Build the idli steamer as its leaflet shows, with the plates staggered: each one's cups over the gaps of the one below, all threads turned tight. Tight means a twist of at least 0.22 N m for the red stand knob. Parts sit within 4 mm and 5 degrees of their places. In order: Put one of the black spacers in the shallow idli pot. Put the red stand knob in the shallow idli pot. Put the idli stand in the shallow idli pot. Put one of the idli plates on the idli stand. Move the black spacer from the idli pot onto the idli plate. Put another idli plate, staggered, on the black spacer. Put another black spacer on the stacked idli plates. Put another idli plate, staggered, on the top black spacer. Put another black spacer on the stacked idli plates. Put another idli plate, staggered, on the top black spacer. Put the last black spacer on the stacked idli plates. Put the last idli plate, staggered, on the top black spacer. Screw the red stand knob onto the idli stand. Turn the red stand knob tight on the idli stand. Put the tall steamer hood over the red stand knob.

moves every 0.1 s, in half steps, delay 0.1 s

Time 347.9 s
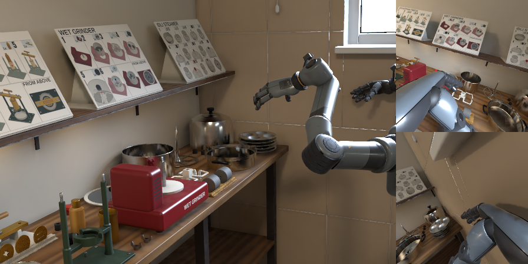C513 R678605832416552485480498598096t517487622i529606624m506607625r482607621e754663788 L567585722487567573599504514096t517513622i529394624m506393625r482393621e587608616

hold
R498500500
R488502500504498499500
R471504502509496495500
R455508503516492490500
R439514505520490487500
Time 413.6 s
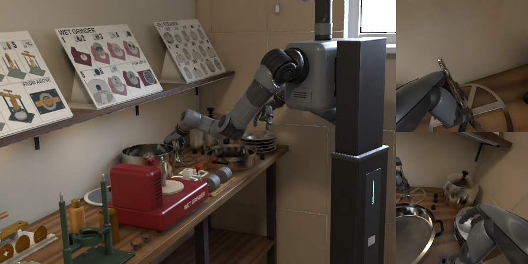C513 R570636843472594481454505589046t516504624i527589625m506544575r487540567e671625798 L471661840512593534595499468014t516471624i525441625m506439625r487447621e530611735

L500480500t503481494e488494496
hold
L500490500
hold
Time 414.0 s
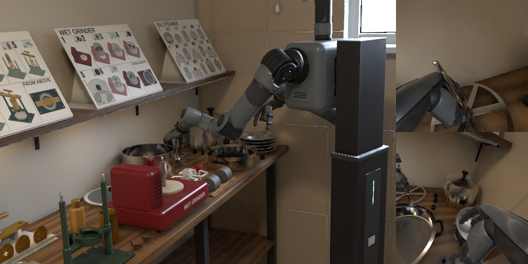C513 R570635843472594481454505589046t516504624i527589625m506544575r487540567e671625798 L471658840512593534595499468014t515471624i524442625m506439625r487447621e529610735

hold
L504488499
L509476497498500500500
L515456494t505481494
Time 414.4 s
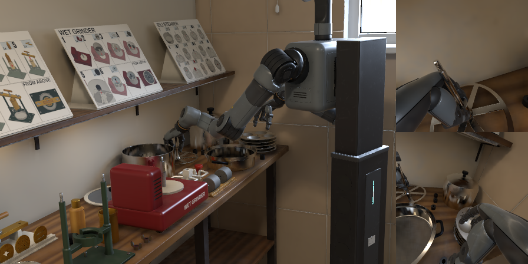C513 R570636843472594481454505589046t516504624i527589625m506544575r487540567e671625798 L471657840512593534595499468014t515471624i524442625m506439625r487447621e529610734

L521438493496500499500
L532430491496502499500
L546432489496506499500
L571454483496512499500
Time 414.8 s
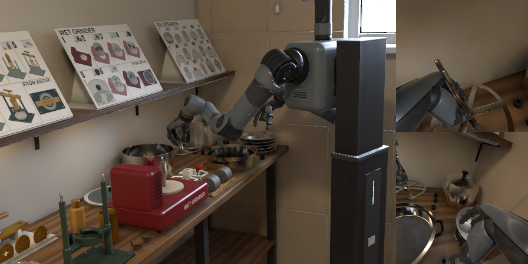C513 R570636843472594481454505589046t516504624i527589625m506544575r487540567e671625798 L477644839513594531594498467014t517471624i524442625m506439625r487447621e528611732

L595478476498518500500
L609498472498524500500e522526447
L614504469500526500500e523522445
L610506466500524500500e527520445
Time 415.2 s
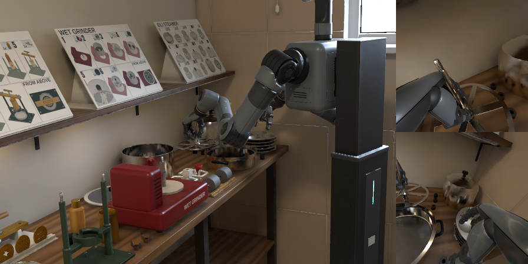C513 R570636843472594481454505589046t516504624i527589625m506544575r487540567e671625798 L498640833516595528589498454013t517471624i524442625m506439625r487447621e532615723

L601504465498524498500e526518449
L593502462498524498500e522514451
L587500461500522500500e520510450
L578498464500518500500e517506456
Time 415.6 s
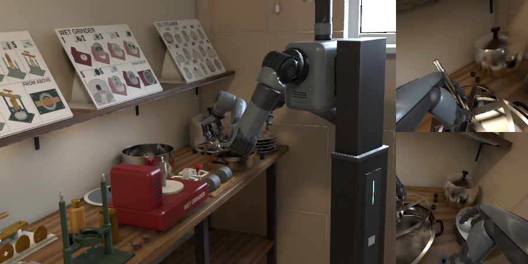C513 R570636843472594481454505589046t516504624i527589625m506544575r487540567e671625798 L520641825521595524579498439013t517471624i524442625m506439625r487447621e537619712

L566498468500516498500
L546498477498512498500
L528498486498508500500
hold
